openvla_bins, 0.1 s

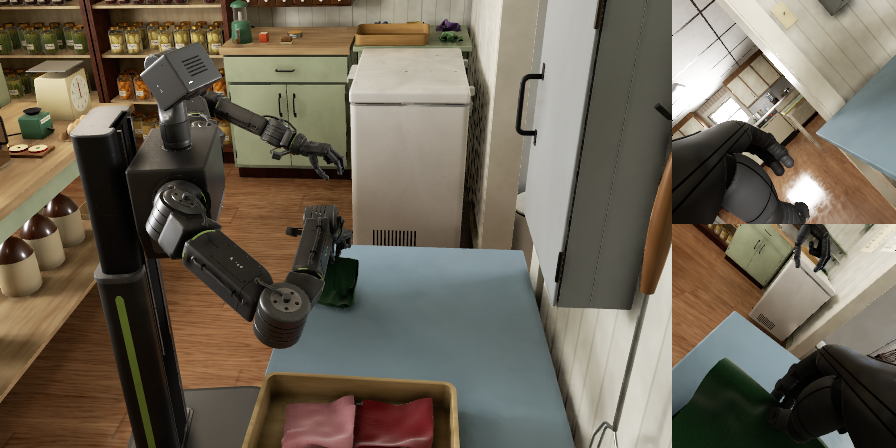R -7 82 1598, 6 83 56, 27 -55 79, 1, tips 13 33 103, 20 47 105, 5 47 104, -9 36 47, -18 35 43. L -9 -144 1859, 50 82 28, -82 35 46, 34, tips 12 -16 104, 20 -62 106, 5 -63 105, -8 -34 55, -18 -33 50. Base. Camera 1675, -3 -88 -47

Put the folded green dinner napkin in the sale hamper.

127 123 121 128 130 129 0 128 128 128 128 128 128 128 128 128 128 128 128 128 128 128 128 128 128 128 128 128 109 128 128 128 128 128 128 128 128 128 128 128 128 128 128 128 128 128 128
